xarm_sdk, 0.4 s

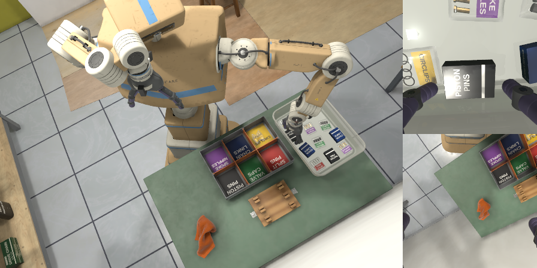R 255 45 618, 9 0 -100, 0 100 0, 126, tips 0 -74 146, 0 74 147. L 95 494 35, 0 0 -100, 84 55 0, 70, tips 0 44 146, 0 -43 147. Base. Camera 658 331 1440, -36 -16 -92, -10 99 -13
right.set_servo_cartesian([254.6, 44.6, 617.8, -179.9, 5.4, 180.0])
right.set_gripper_position(850)
right.move_thumb(0.0, -74.4, 146.1)
right.move_index(0.0, 73.6, 146.7)
left.set_servo_cartesian([95.3, 493.7, 35.2, 179.8, 0.0, 123.2])
left.set_gripper_position(474)
left.move_thumb(0.0, 43.7, 146.3)
left.move_index(0.0, -43.3, 146.8)
base.move(0.0, 0.0, 0.0)

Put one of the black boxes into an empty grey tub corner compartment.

right.set_servo_cartesian([254.0, 44.3, 618.0, -180.0, 5.4, 180.0])
left.set_servo_cartesian([95.2, 493.6, 26.2, 179.9, 0.0, 122.7])
left.set_gripper_position(392)
left.move_thumb(0.0, 37.7, 145.3)
left.move_index(0.0, -34.0, 145.7)
base.move(0.0, 0.2, 0.0)
